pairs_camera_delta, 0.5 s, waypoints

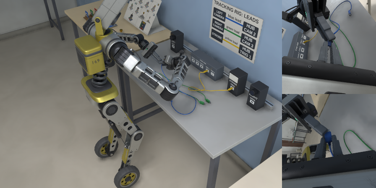R 137 -200 1960, -60 -4 80, 73 39 56, 17. L 119 -224 1978, 65 72 -24, -64 69 33, 9. Base. Camera 1226, -6 -77 -64

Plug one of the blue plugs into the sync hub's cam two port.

R: position x=-2 y=+0 z=+1 rotation rx=+0.0 ry=-0.3 rz=+0.0 grip=-9 | L: position x=+1 y=+0 z=+0 rotation rx=-0.2 ry=+0.4 rz=-0.4 grip=+15 | base forward=+0 left=+0 turn_left=+0.0
